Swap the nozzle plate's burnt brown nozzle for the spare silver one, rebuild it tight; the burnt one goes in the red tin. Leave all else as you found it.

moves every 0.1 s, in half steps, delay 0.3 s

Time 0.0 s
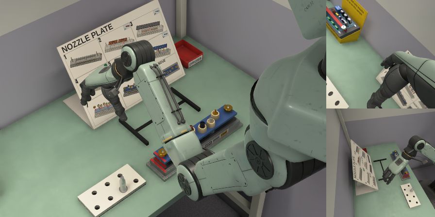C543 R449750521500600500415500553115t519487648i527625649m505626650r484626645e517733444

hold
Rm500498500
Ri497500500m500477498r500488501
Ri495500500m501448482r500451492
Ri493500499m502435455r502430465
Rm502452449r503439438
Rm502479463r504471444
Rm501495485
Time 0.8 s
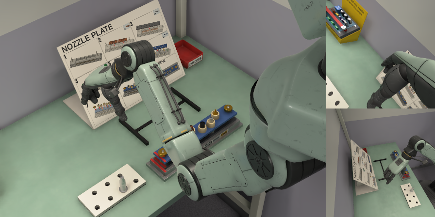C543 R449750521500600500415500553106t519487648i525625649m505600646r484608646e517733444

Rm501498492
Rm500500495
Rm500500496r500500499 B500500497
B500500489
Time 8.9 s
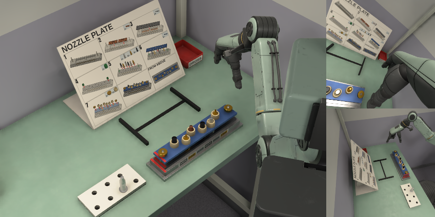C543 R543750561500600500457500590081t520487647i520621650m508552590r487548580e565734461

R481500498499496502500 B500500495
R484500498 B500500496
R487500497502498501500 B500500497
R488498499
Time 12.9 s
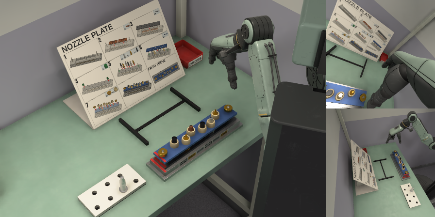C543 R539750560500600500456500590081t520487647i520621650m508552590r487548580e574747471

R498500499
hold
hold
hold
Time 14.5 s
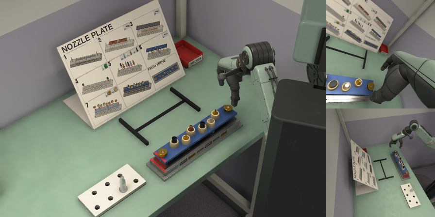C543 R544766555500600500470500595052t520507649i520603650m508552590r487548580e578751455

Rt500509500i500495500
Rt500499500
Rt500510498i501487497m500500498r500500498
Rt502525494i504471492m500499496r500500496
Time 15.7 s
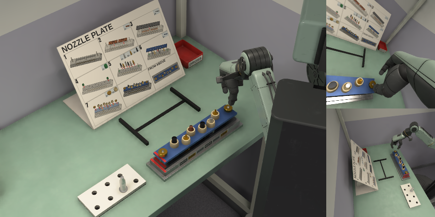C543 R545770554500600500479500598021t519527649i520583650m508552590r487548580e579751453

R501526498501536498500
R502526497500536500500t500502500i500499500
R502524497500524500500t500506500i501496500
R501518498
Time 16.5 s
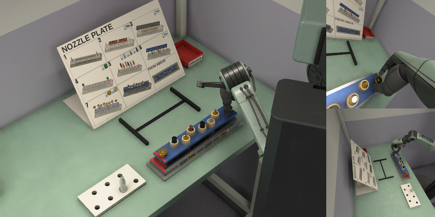C543 R546781553500600500524500597015t520532649i521581650m508552590r487548580e579751450

R500500500500498500500t503527492i504477492m500499496r500500496
R500500500500478500500t504531489i505474490m500500496
R502500501500452500500t504531489i505473490m500500496r500500496
R502500501500440500500t502519495i502483495m500500499r500500499
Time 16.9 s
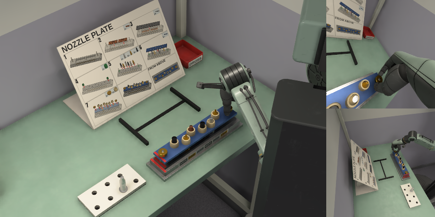C543 R546781553500600500524500597011t519534649i521576649m508552589r487549579e579751450

R499500502500436500500t500503499i499497499m500500502r500500501
R497500500502438501500t499500500i499500500
R491500485500458503500t499500500i499499500r500500502
R483500469499484502500t500502500
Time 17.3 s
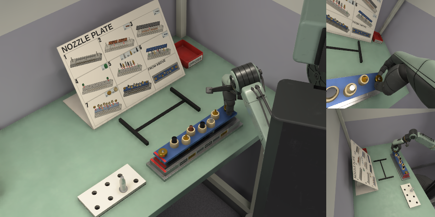C543 R546781553500600500494500600009t519536648i524575649m508552584r487549574e580752447

R477502490
R479502527i500494498
R511500544t500499500i500497499
R547500537i500501500m500500502r500500501
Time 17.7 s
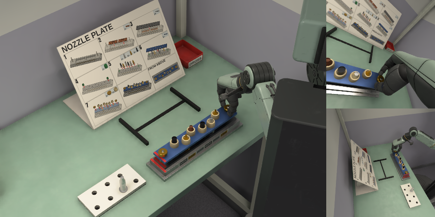C543 R544781551500600500464500593012t519535649i521580650m508552587r487549577e581752446

R556500503
R541500471t491511498m500500501
R496500456t497507498r500500501
R453500463t500502500i500501501m500500501
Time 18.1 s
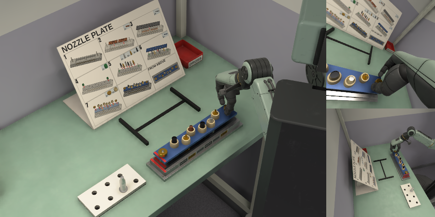C543 R543781555500600499464501593017t527528650i521574649m508552587r487549577e580751451

R441502494t501499500i501495499
R461504530i502488498
R506500545
R549500535i499500500r500500501
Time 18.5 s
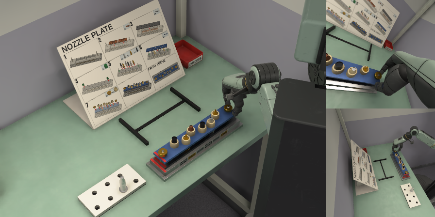C543 R546781550499600501464499593015t518536648i519587651m508552588r487548578e581752445

R559500503t496505499
R541498471t491511499
R493500457t497506499i500501500
R451500465t500501500
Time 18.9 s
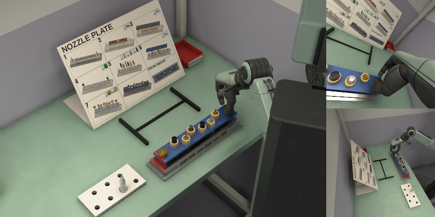C543 R545781556500600499464501593020t526525650i521576649m508552589r487548579e580751451

R442502496
R461504530i501489498
R506500545i501494499
R549500535i500499500
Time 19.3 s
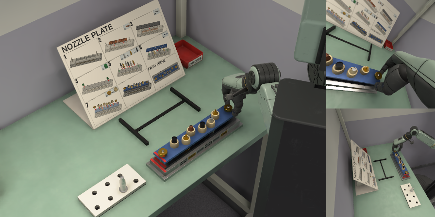C543 R546781550499600500464499593015t518535648i519587651m508552589r487548579e581752445

R559498503
R541498471t491511498
R493502457
R451500465t500501500i500501500
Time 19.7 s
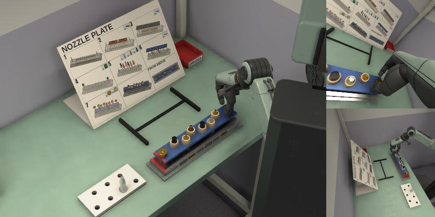C543 R545781556500600499464501593020t527525650i521577649m508552589r487548579e580751451

R442502496
R461502530i501489499
R506500545
R549500535i500499500
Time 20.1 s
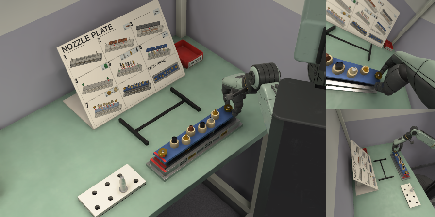C543 R546781550499600500464499593015t518535648i519587651m508552589r487548579e581752445

R559500503
R541498471t491510498
R494500455t497506499
R451500465t500501500
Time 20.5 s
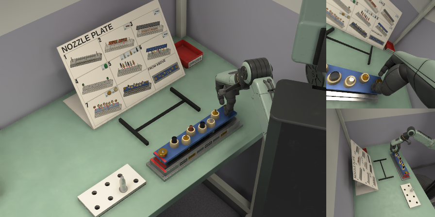C543 R545781556500600499464501593020t527525650i521577650m508552589r487548579e580751451

R442502496
R463502532i502489498
R506500545
R549500535i500499500
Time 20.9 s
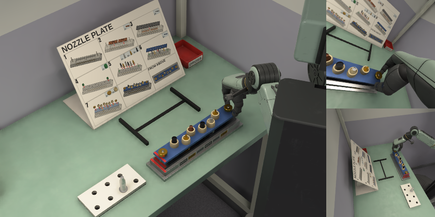C543 R546781550499600500464499593016t519535649i519588651m508552589r487548579e581752445

R558500504
R542498472t491511498
R520500465
Rt500501499
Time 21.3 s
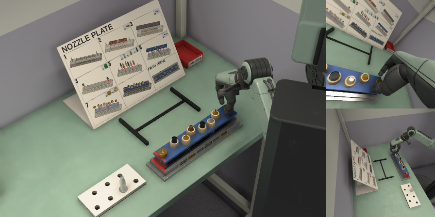C543 R545781556500600499464501593020t527525650i521577650m508552589r487548579e580751451

Rt501499500i500499500
hold
R497500498i500497499
R474500488
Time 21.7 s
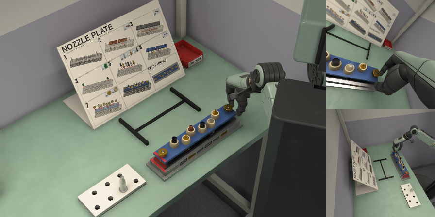C543 R551781551500600500464500593012t518535648i520581650m508552589r487548579e581752445

R446500478i500496499
R440502499i501492499
R461502530i502487498
R506498545
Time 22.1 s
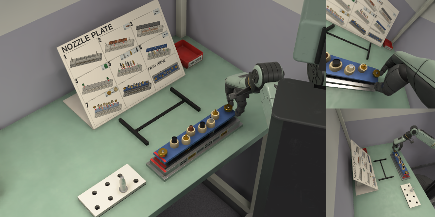C543 R550781551500600500465500594015t519534649i520584651m508552589r487548579e581752445

R549500535i500501500
R558500504
R541498471t491511498
R494500455
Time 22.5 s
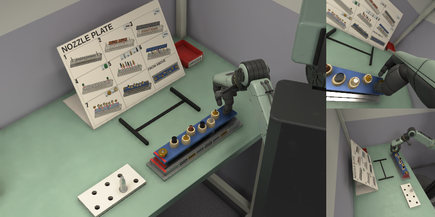C543 R542781555500600499464501593015t523530649i521575649m508552589r487548579e580751451

R453500463t500501500
R442502496
R460502532i501489499
R506498545
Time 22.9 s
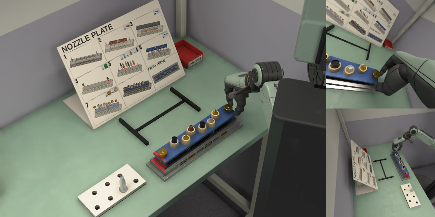C543 R549781551500600500464500593014t518535648i520583651m508552589r487548579e581752445

R549500535i500499500
R559500503
R541498471t491511498i500501500
R493500457
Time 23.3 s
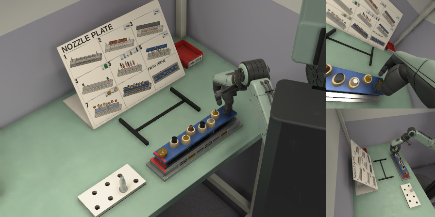C543 R542781555500600499464501593016t524530650i520578650m508552589r487548579e580751451

R451500465t500501500
R442502496i501495499
R463502532i502489498
R506500545
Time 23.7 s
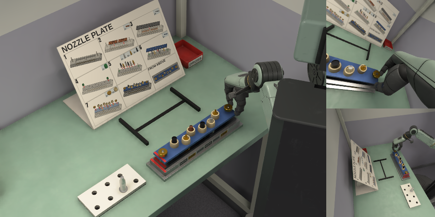C543 R549781551500600500464500593014t518535648i520583651m508552589r487548579e581752445

R549500535i500499500
R556498503
R541498471t491511498
R494500455i500501500
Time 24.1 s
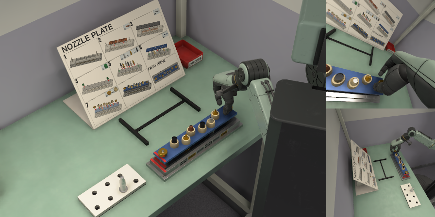C543 R542781555500600499464501593016t524530650i521577650m508552589r487548579e580751451

R453500463t500501500
R442502496t501499500i501495499
R460502532i502488498
R504500546
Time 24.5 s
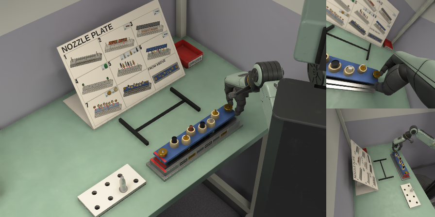C543 R549780551500600500464500593014t518535649i520583651m508552589r487548579e581752445

R549500535i500499500
R559500503
R542498469t491511498
R494500455
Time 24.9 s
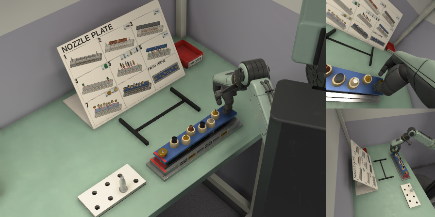C543 R542781555500600499464501593016t524530649i521577650m508552589r487548579e580751451

R451500465t499502500
R441502497t501499500i501495499
R461502530i502489498
R506500545t501499500
